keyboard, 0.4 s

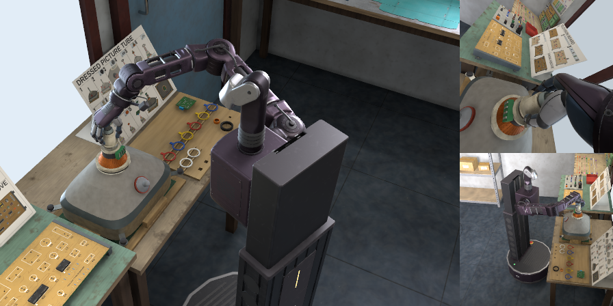R -316 1079 1158, -1 100 0, -84 0 -55, 35, tips 12 15 104, 18 62 105, 3 63 105, -10 56 102, -23 58 92. Base. Camera 2067, 2 70 72, 100 -3 0

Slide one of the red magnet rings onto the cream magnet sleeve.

> a1 r19 z13 thumb 1 -2 0 index 0 2 0 middle 0 2 0 ring 0 5 0 little 0 7 0
